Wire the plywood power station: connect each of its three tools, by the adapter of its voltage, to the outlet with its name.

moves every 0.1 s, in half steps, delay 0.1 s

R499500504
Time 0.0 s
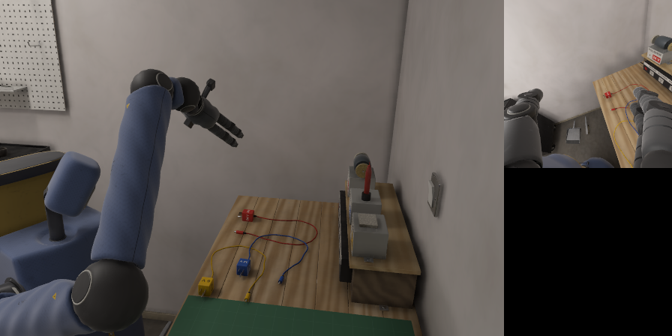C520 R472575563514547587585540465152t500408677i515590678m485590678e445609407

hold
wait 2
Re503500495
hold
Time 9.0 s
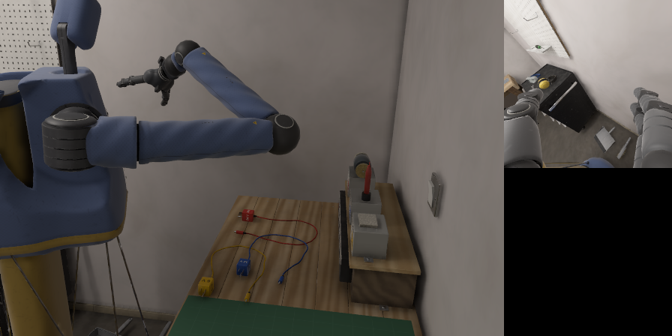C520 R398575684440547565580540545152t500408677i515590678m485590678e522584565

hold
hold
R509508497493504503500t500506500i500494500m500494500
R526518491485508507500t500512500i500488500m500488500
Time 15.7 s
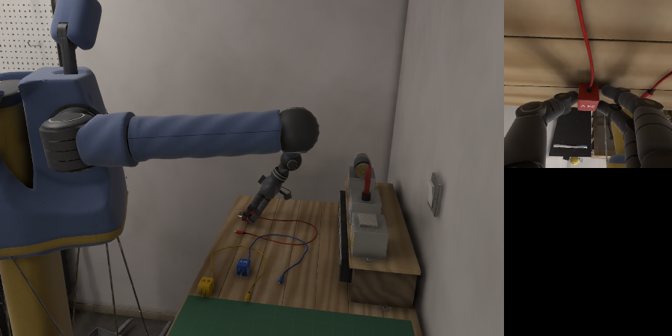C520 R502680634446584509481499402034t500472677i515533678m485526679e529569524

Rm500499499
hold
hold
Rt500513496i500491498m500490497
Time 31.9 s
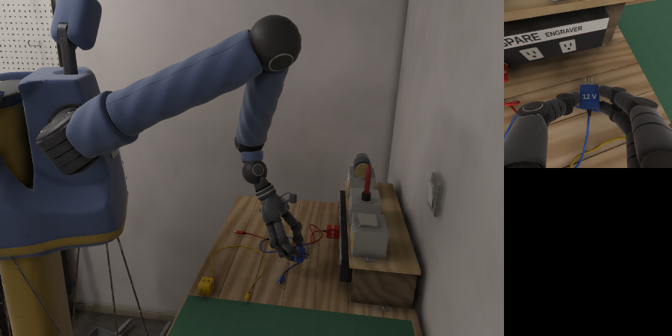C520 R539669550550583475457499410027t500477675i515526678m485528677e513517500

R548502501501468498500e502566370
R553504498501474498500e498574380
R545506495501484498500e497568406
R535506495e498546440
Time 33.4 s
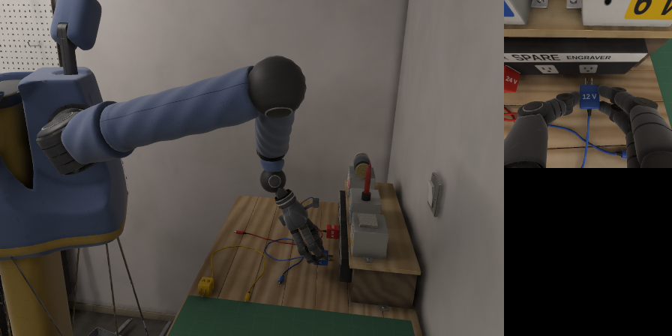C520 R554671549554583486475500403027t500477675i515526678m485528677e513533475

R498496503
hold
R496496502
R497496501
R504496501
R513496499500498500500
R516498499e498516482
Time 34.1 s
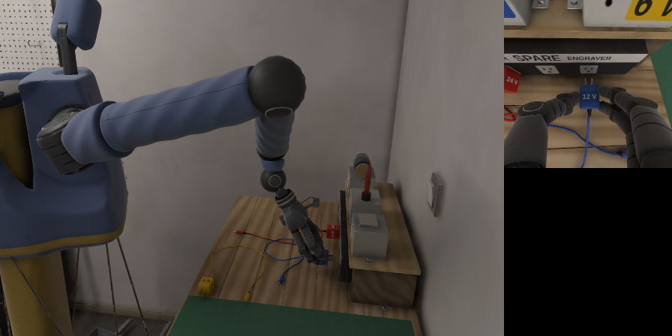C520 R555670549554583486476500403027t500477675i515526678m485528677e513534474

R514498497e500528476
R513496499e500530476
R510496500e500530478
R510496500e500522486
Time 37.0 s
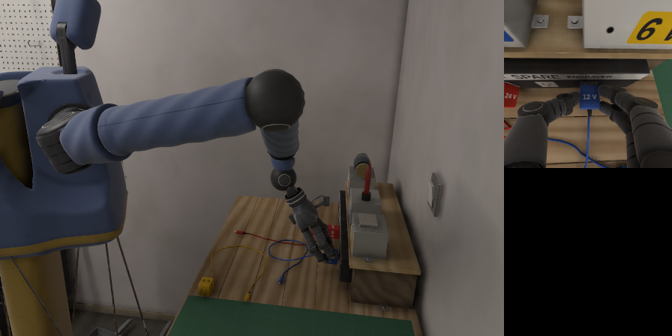C520 R562669547554583486476500403027t500478675i515526678m485528677e512540468

R521502498
R518500498
hold
hold
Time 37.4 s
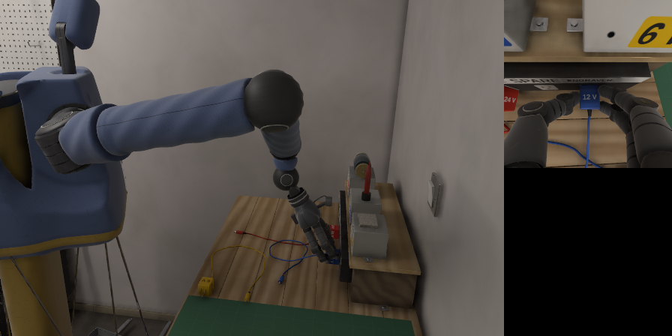C520 R563669547553583486475499403027t500478675i515526678m485528677e512540468

R507500500
R499498502t500524490i500478493m500483495
R497498501t500508497i500492498m500494498e496498495
R497498501t500499500i500501500m500501500
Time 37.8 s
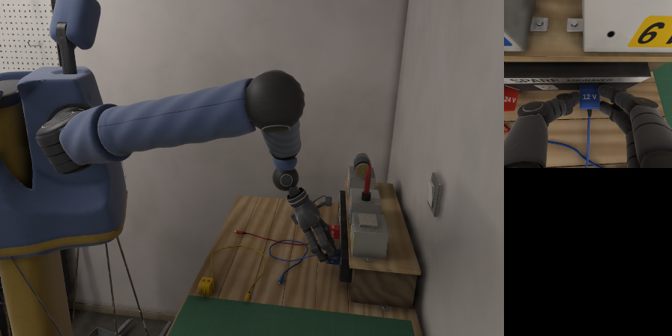C520 R563669547554583486476500403027t500477675i515526678m485528677e512540468

Rt500498500i500502500m500502500
Rt500497500i500503500m500503500
Ri500503500m500503500
Rt500498500i500503500
Ri500504500m500499500
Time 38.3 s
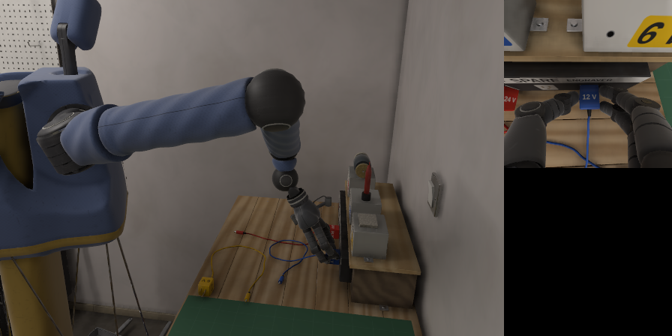C520 R563669547554583487476500403035t500473675i515529678m485532677e512539468

R496496502m500497500
R484488506502502501500
R468478507501504503500t500497500m500499500
R453468511501508503500i500500501
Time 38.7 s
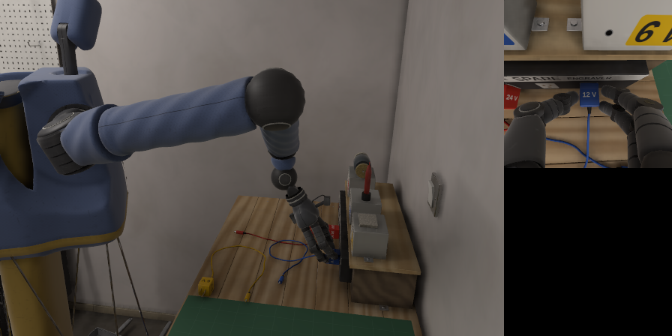C520 R560667548553584486475500403037t500472676i515532678m485530677e512537469

R443462512502514504500t500493501i500503501m500504501
R432466507504522505500t500490501i500506500m500508501e500472522
R427474503505528506500e497452539
R426486498504534508500e497442554
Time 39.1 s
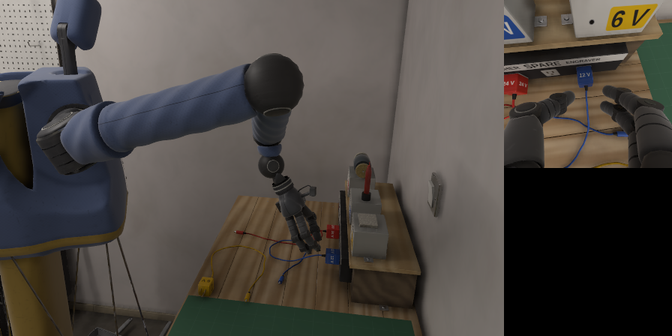C520 R546661549548586482461503408052t500462676i515537678m485536678e511529475

R426492490503538509500e493440556
R428496489503540509500e492446546
R429498487503540509500e496468534
R427500486503540509500e501488520
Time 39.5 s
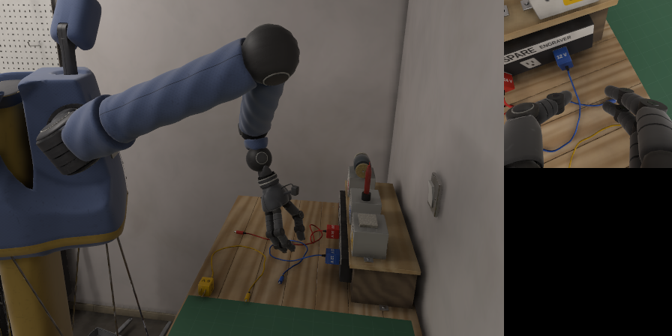C520 R530660546537589473436503423055t500461677i515538678m485538678e510518486

R430502485502542508500e503494517
R429500487500542507500e496472541
R428500489498542503500e495464545
R426498490498542503500e499486536
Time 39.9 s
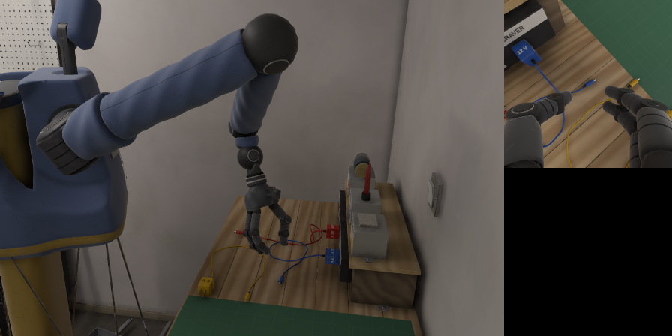C520 R515661543524590465416501446055t500461677i515538678m485538678e509512494

R429500487497542505500e505504518
R430502485495540504500e509508516
R430502485493540503500e509512518
R429500487492542502500e510512521
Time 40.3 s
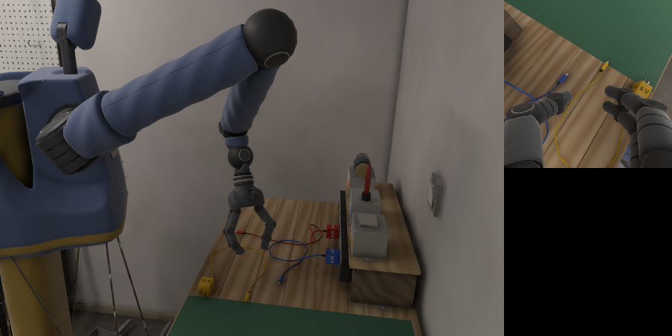C520 R500661539511590457404499473055t500461677i515538678m485538678e510512499

R428500489490542500500
R428502489488540499500e509506533
R429504487488538499500e499486548
R431504487488538499500e500492539
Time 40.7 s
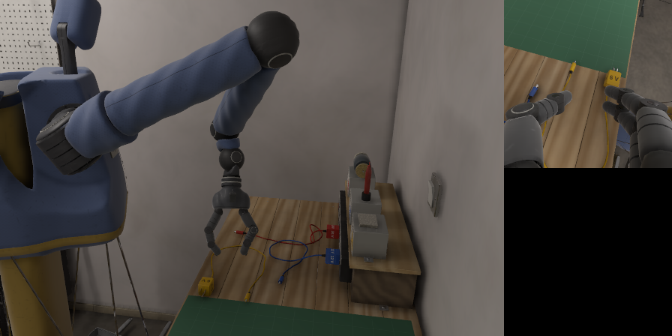C520 R484662536498586449400499503055t500461677i515538678m485538678e511512508

R437508486488534499500e510514514
R457518482493524500500e515528496
R475522480497512501500
R486518485499506502500
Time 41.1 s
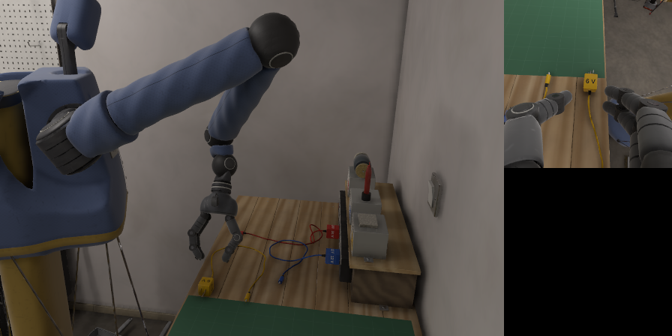C520 R475666532489583446402501521055t500461677i515538678m485538678e513515510

R490512493
R496504499
hold
hold
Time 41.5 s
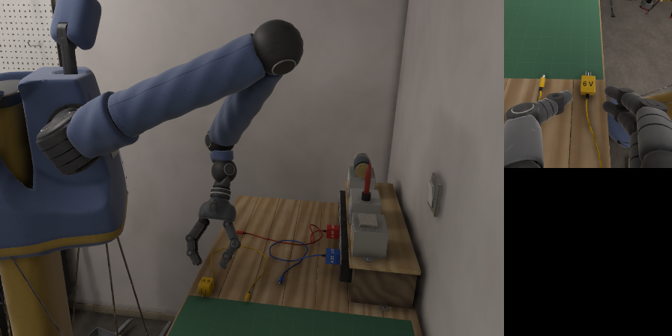C520 R474668531488583446402500522055t500461677i515538678m485538678e514518509

hold
hold
R500498500
hold
hold
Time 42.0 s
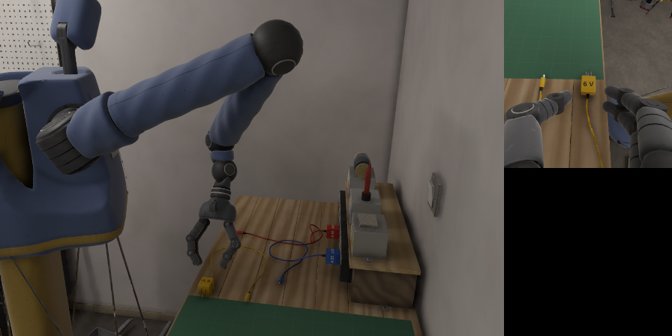C520 R474668530488583446402500522055t500461677i515538678m485538678e514518509

hold
R496512492500498500500t500502500i500498500m500498500
R494526481t500510498i500493499m500493499
R492538473498498499500t500503500i500497500m500497500
R492544470t500511498i500491499m500491499
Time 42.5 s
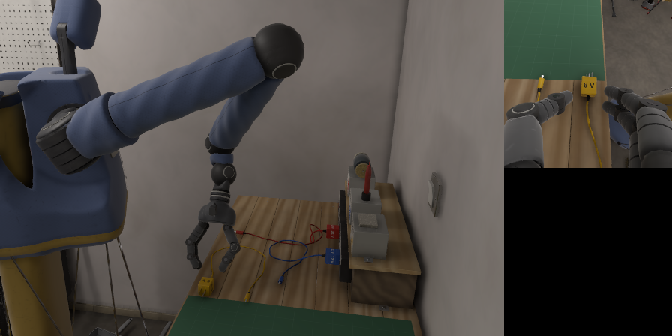C520 R474672527488583445402500521046t500466676i515535678m485534678e517523508

R491540474t500497501i500501500m500501500e515538489
R492530480
R492520487i500504501
R496512492
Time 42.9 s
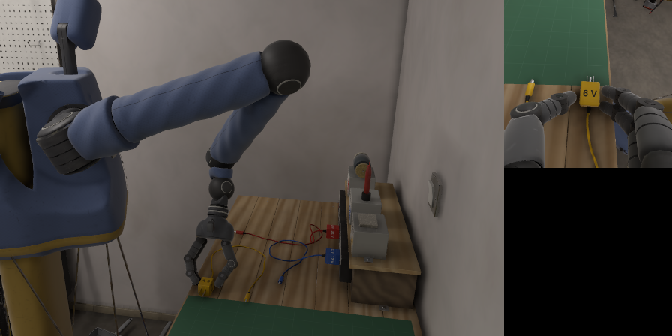C520 R472680522488583445402500521046t500465676i515534678m485533677e519530507

Rt500504500i500496500m500498501
R498506496i500495500
Rt500505500i500495500m500499502
Rt500505500i500495500m500499502
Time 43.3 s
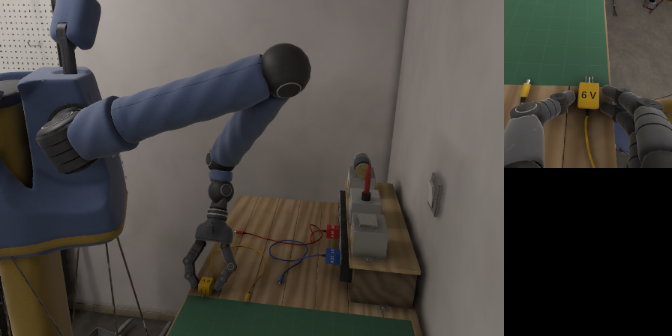C520 R472681522488583446402499521041t500468676i515531678m485532676e519530505

Rt500505500i500495500m500499502
Rt500505500i500495500
Rt500505500i500495500m500503502
Rt500505499i500496499m500499502
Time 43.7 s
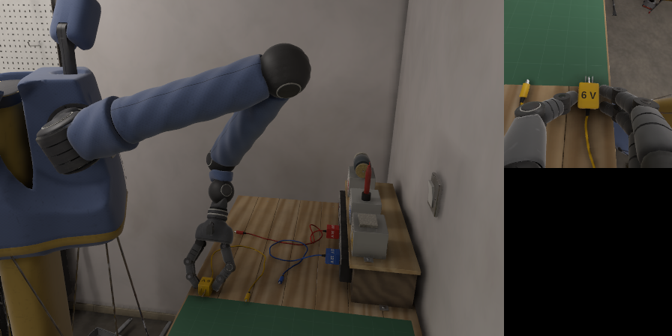C520 R472681522487583446402498521034t500473677i515527678m485532676e519530505

Rt500517493i500486495m500489498
Rt500528487i500476491m500479495
Rt500530485i500473489m500475493
Rt500529486i500470488
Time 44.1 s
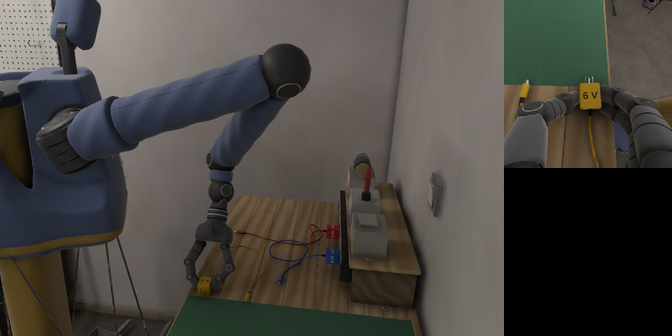C520 R472681521487583446402498521028t500478675i515527678m485529675e519530505

hold
Rt500528487
hold
R501500498498498496500
R501486498498496496500
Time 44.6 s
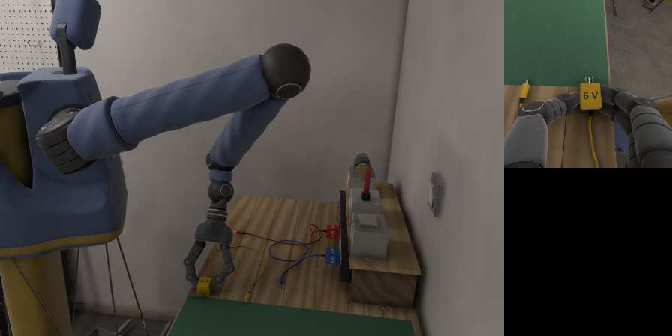C520 R472681521488583446402499520027t500478675i515527678m485529675e519530505

R500468500498492496500
R503448509499486497500t500527488i500472489m500480495
R513438524500480500500t500521491i500476491m500484496e477440518
R535448544500474500500t500522491m500483496e478446543
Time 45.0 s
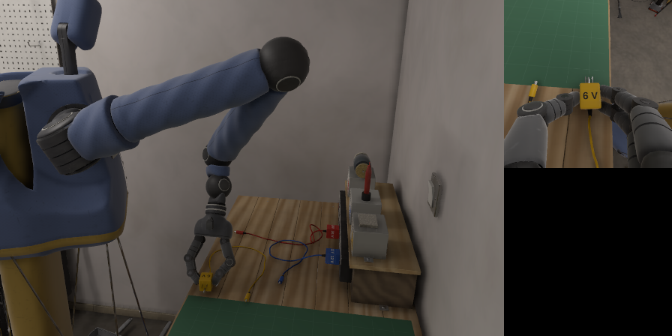C520 R473675522492583445401500514027t500477675i515526678m485528676e517525507

R556466563498468499500t500526489i500473490m500481495
R568480577498464499500t500529486i500471488m500478493
R572488582500462500500
R573490580500462500500e492486565
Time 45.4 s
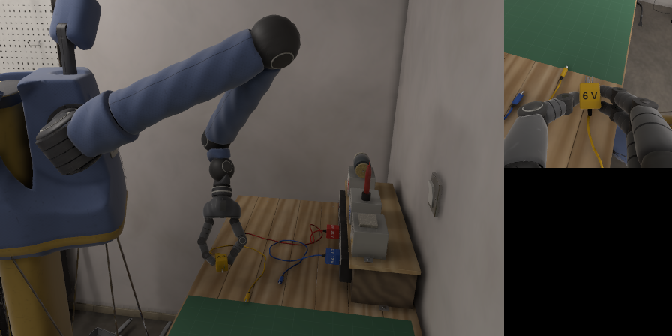C520 R485667534505583444400500491027t500477675i515526678m485528676e514515519

R572488579501462498500e488482560
R572488582501462498500
R572490582501462498500
R573490580501462498500
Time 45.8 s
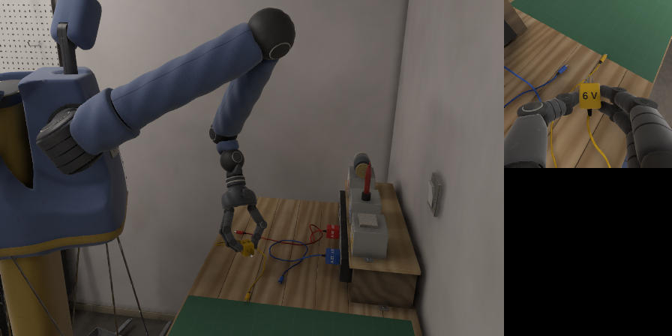C520 R504665554522583448408499460027t500477675i515526678m485528676e511511535

R573490580501462498500e490490535
R573488580501462498500
R575488581501462498500
R575488579501462498500
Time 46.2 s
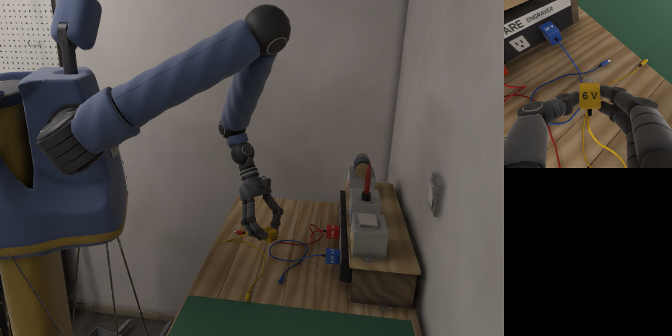C520 R521663571535583456423499436027t500477675i515526678m485528676e509509542

R575488579501462498500e498500513
R575488579502462497500e498498510
R576488580502462497500e499502504
R575490579503462499500e503506499
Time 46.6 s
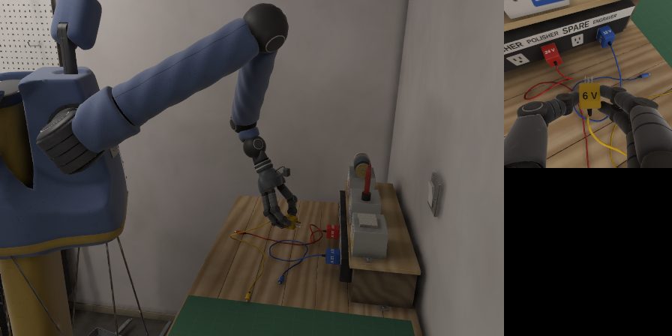C520 R538661589546583468444499417027t500477675i515526678m485528676e508509546

R575490579503462499500e519526479
R570496571501464498500e533546467
R566508556501470498500
R553524536504480498500e528550478
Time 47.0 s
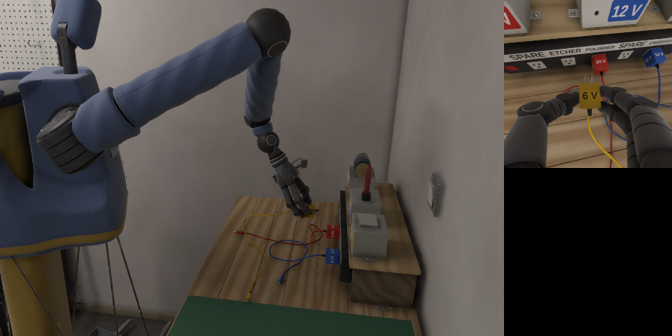C520 R554660605552583481468498405027t500477675i515526678m485528676e512515543

R540538520504488498500e537570467
R528542505t500528487m500478492e535570471
R519536496
R509524497
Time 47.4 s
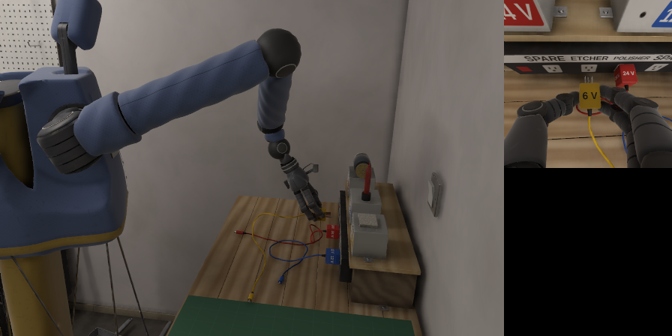C520 R563668609554583486475500403027t500477675i515526678m485528676e518527539

R504512501t500527488i500473489m500480493
R500504500t500521492i500477492m500484495
R497500501t500519493i500479492m500486496
hold
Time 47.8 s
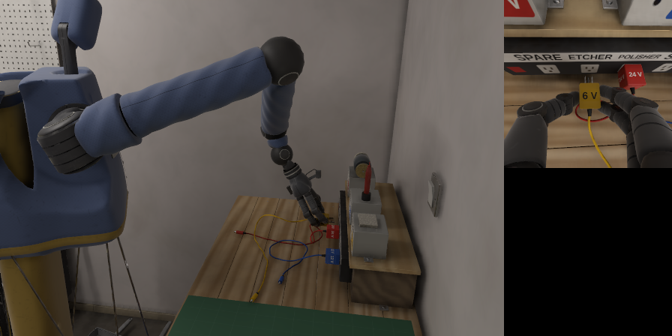C520 R564671608554583486475500403028t500476676i515526678m485528676e519528539

hold
R508498496498500496500
R517500493
R521500495498498496500e508518491
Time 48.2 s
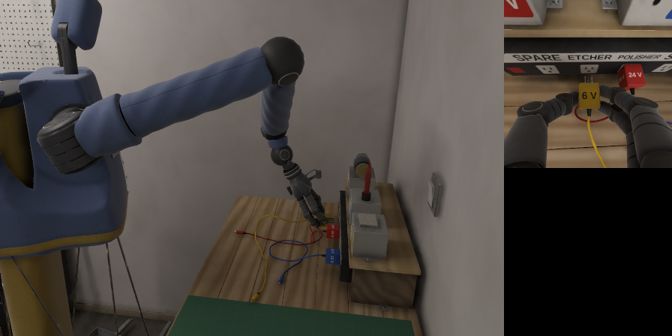C520 R565671608555582486475500403028t500476676i515526678m485528676e519528539

R519498496e513526482
R514496497e512528479
R511496498e511528481
Re508520488
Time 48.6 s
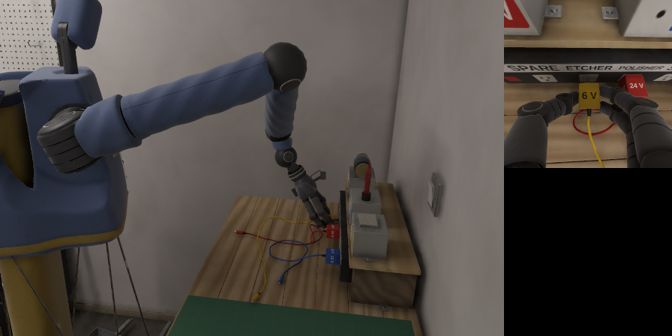C520 R570671607556581485476500403028t500476676i515526678m485527676e521533535

Rt500523491i500477492m500483495
Rt500527488i500474490m500481493
Rt500530486i500472488m500478492
Ri500472489
R508496498
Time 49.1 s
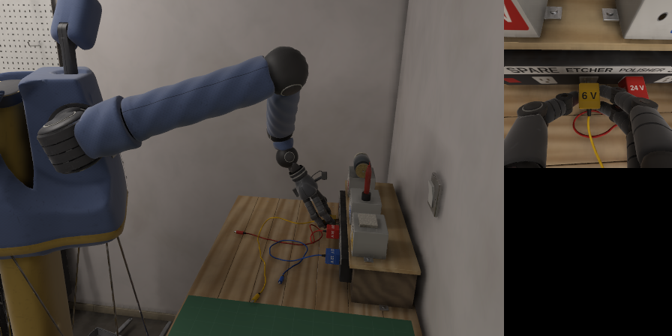C520 R570671607556581485476500403027t500476676i515525678m485527676e521534535

R517496497
R519498496
R522498496
R525498495
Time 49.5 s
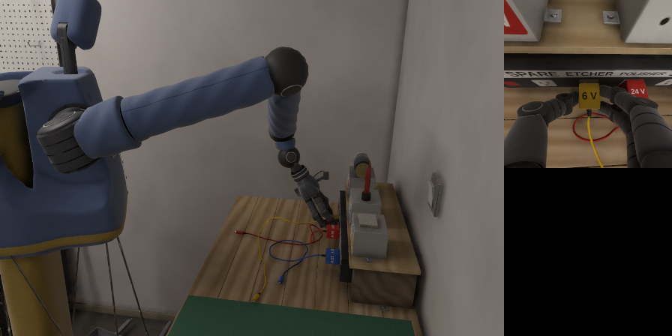C520 R572671606556581486476500403027t500477675i515525678m485527676e521534534

R525498495t500531485i500473490m500480494
hold
R519500496
hold
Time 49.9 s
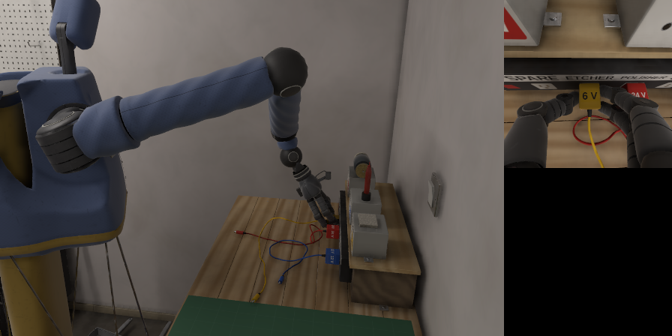C520 R573671606556582486476499403027t500477675i515526678m485528676e521535533

hold
R508498498
R502498501t500523490i500479493m500484496
R499498502t500508497i500493498m500494499
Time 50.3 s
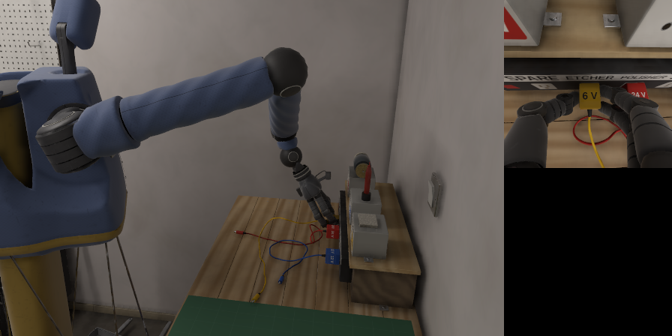C520 R573671606556582485475499403027t500477675i515526678m485528676e521535533

Rt500499500i500501500m500501500
Rt500498500i500502500m500502500
Rt500498500i500502500m500503500
Ri500502500
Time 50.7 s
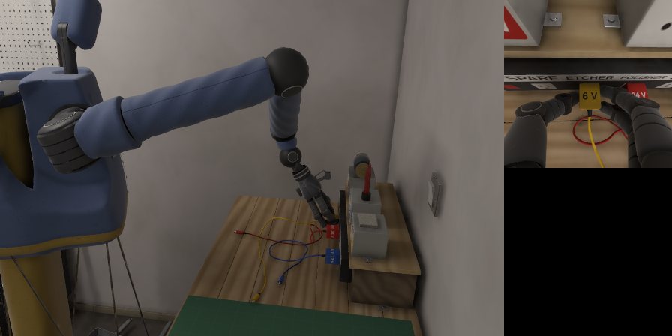C520 R573671606556581485475500403033t500474675i515528678m485531676e521535534

R497496501t500499500m500501500
R485488504m500499500
R470478508m500497500
R453468511t500499500i500501500m500495500
R440462512t500494500i500505500m500500501
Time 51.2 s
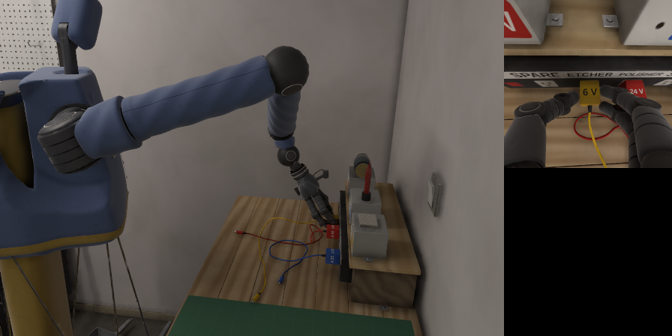C520 R569668607557581486476500403034t500473675i515530678m485530676e520531535

R434460515t500487501i500511500m500509501e487470515
R431462515t500487501m500511501e485468521
R428466516m500509501e480462532
R429470514m500505501e468444546
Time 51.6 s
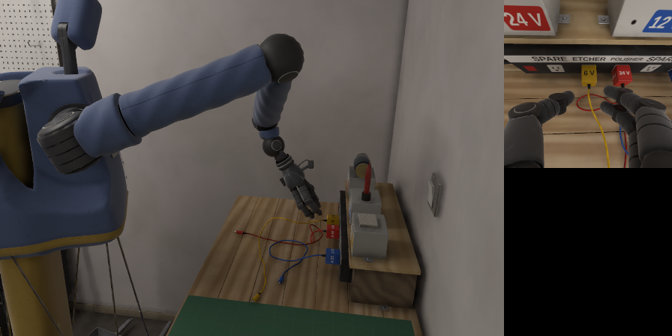C520 R555661610557581486476500403054t500461676i515539678m485537677e516523540

R442476511t500498500e472452537
R455482508e485476521
R472488505
R483492503
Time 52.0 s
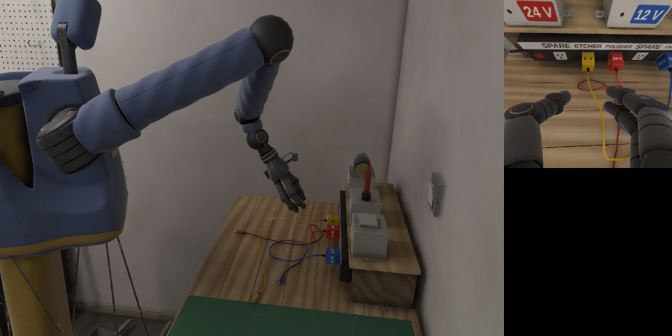C520 R544656612557581486476500403059t500459676i515541678m485540678e512516545

hold
Rm500501500
hold
hold
hold
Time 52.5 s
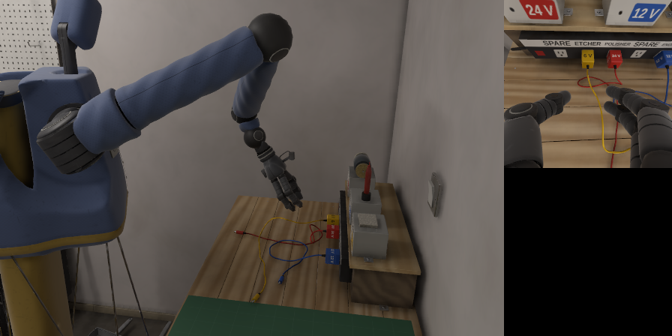C520 R542656612557581485476500403059t500458676i515541678m485540678e511515546

hold
Rt500492503i500507502m500507502
Rt500476505i500522504m500522504
Rt500460502i500539502m500539502
Rt500463499i500540499m500540499
Rt500473496i500525497m500525497
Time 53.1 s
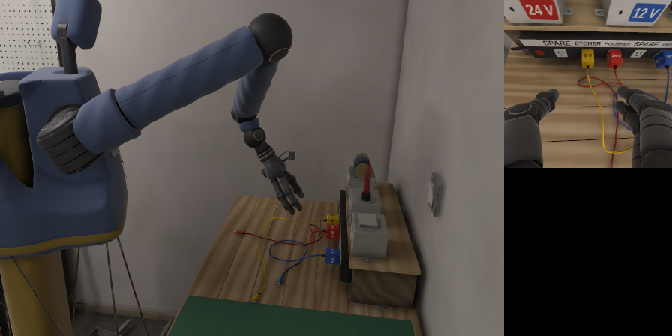C520 R542656612557581485476500403132t500422680i515576682m485576682e511515546

Ri500514497m500514497
Rt500494498i500506498m500506498
hold
R497498501t500503499i500497499m500497499
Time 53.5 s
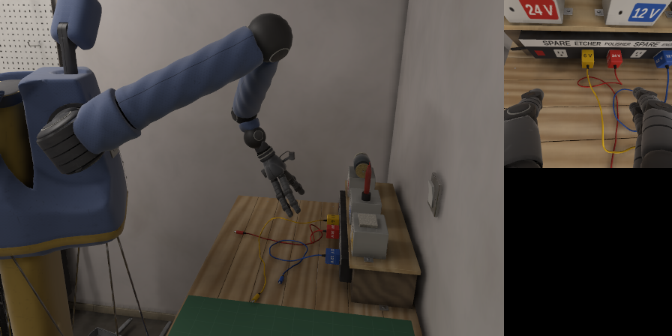C520 R542656612557581485476500403152t500409677i515590678m485590678e511515546

R495500489497494505500t500511500i500489500m500489500
R493500475492484512500t500511500i500489500m500489500
R489502456487472515500t500510499i500489499m500489499
R485504438485462519500t500508499i500490499m500490499
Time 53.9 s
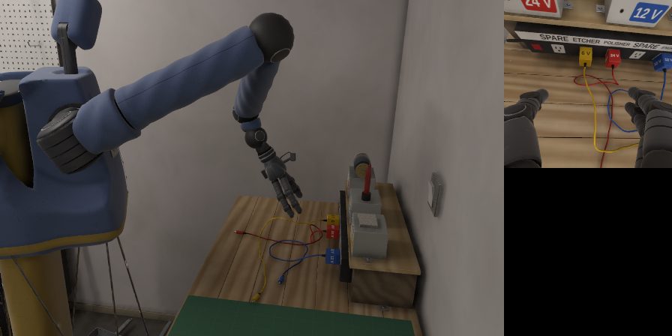C520 R541657607552584487487493401134t500421677i515577679m485577678e512514538

R480506416484454513500t500506500i500489500m500489500
R476508401488450504500t500506500i500488500m500488500e498494372
R472512393488448504500t500507500i500488500m500488500e494500362
R472512393484448506500t500507500i500488500m500488500e491510352
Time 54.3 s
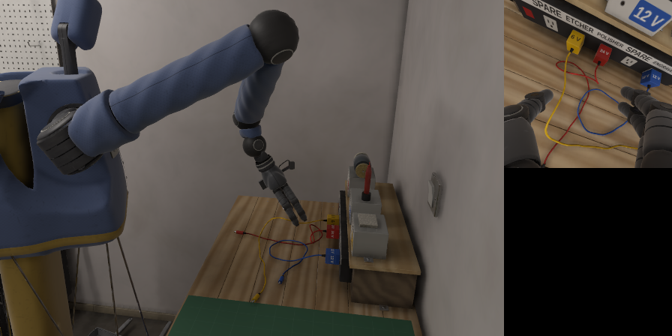C520 R536659586550586496525482405111t500429677i515563678m485563678e512512511

R475510392481448506500t500508500i500488500m500488500e484516348
R476512394480448508500t500508500i500488500m500488500e475520346
R476510398479450510500t500509500i500488496m500488496
R476508401479450512500t500509500i500488491m500488491
